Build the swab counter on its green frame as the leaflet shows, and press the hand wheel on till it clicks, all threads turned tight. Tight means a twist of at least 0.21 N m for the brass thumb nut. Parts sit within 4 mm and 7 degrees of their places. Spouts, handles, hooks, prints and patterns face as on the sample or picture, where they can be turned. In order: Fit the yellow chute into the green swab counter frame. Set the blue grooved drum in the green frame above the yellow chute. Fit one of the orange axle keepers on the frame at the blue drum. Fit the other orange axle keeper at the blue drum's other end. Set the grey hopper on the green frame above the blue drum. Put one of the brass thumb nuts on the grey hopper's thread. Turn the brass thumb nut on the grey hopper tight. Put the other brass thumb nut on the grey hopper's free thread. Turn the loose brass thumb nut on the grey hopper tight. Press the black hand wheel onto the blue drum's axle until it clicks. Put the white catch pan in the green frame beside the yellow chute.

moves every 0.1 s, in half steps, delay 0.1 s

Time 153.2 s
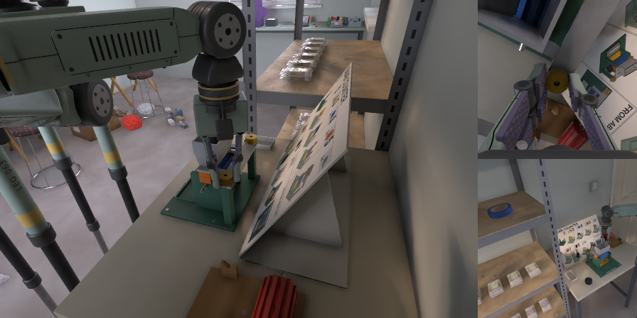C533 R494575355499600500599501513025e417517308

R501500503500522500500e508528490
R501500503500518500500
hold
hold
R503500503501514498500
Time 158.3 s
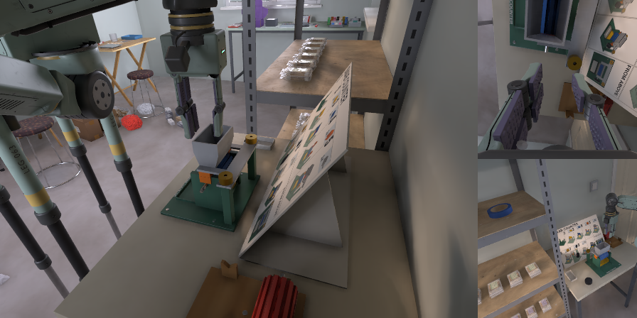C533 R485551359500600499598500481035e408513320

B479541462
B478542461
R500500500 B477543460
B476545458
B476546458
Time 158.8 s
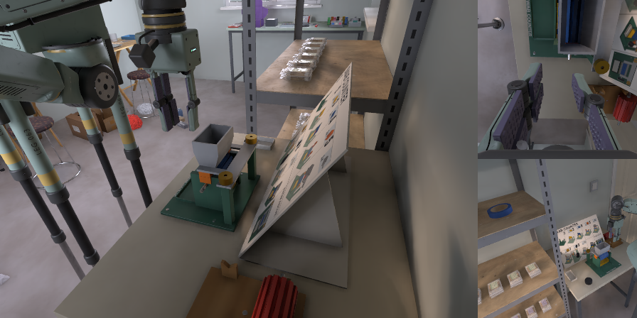C533 R475551365500600500595500469035e392513339

B477545459
B477544459
B477543459
B479540462
B480538465
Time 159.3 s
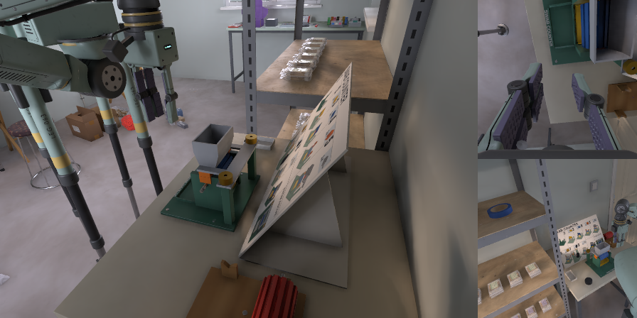C533 R463551376500600500588500453035e377513361

B481536467
B482533469
B485529473
B487524478
B489519482
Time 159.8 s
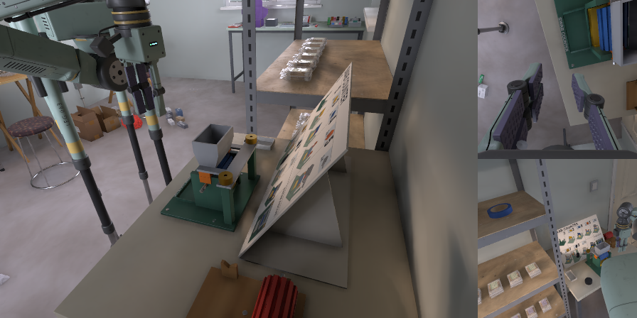C533 R456551384499600500583500444035e369512380

B492515486
B495510490
B497505495
hold
hold
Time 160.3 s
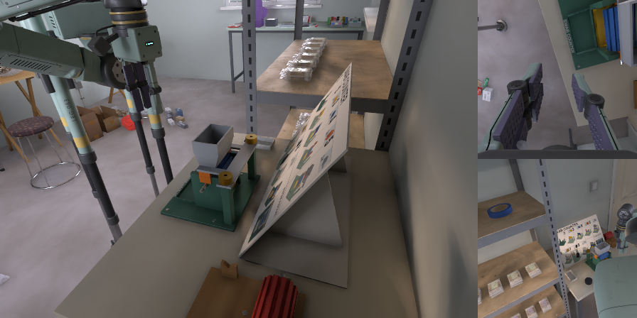C533 R454551387499600500580500441035e366512387

hold
hold
hold
R507506511500500500532
R516516525501498498500
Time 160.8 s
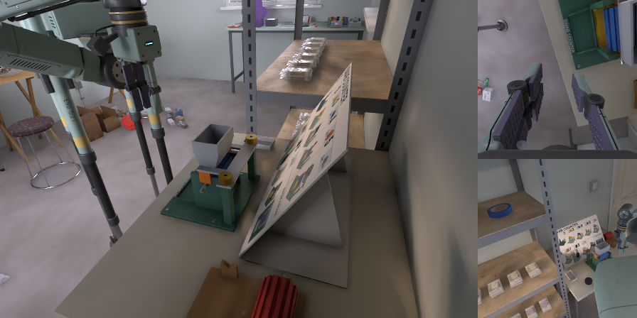C533 R454551387499600500580500441035e366512387

R532538546506494496500
R544556561511492493500
R549570569516488491500
R549572571517486487500e531550467
R550578574519484488500e536556464
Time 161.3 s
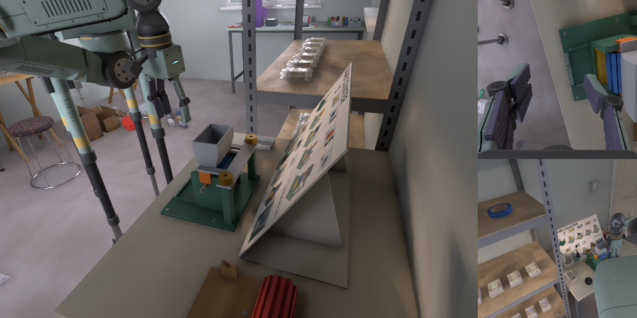C533 R464564401504600508584501446067e372516383

R550578574519484488500e542558466
R552578574519484488500e546560468
R549576569519484490500
R546576566518486492500
R543574563516488491500
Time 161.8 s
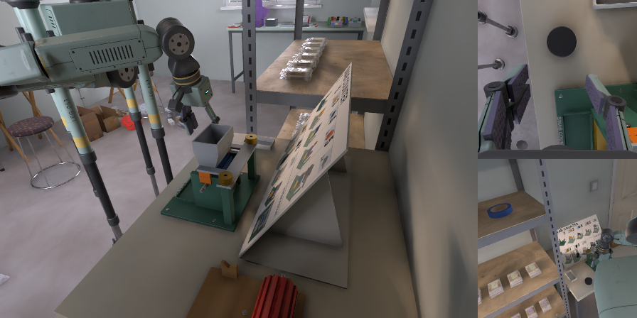C533 R475582418511597524591500458067e383530375

R533560548
R519540530505498498500
R508520514
R503506503501500498500
hold
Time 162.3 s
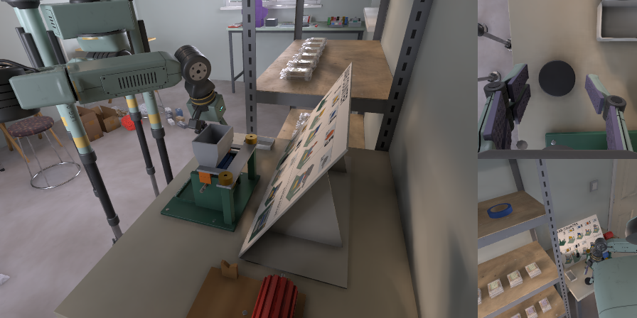C533 R483596429512594532593500463067e393538371

hold
R501512498
R501524498
R501532498
R501530498e503518499
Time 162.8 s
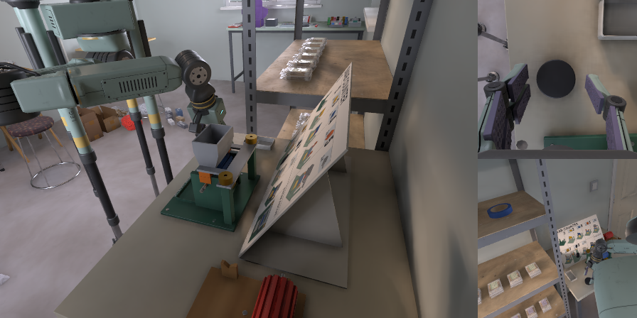C533 R483598428513594532593500463067e393540371

R500520500e503516499
R500512500
hold
hold
hold
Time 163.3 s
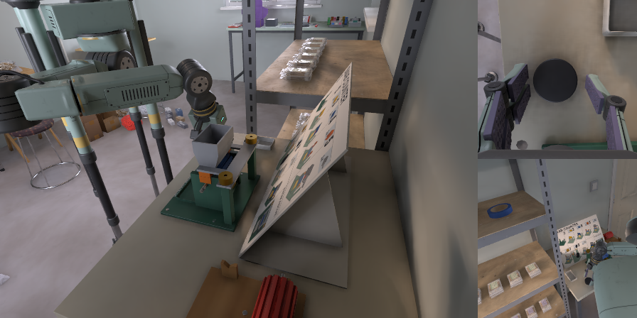C533 R483603428513594532593500463067e393543371

R500500500500500500472
hold
hold
hold
hold
hold
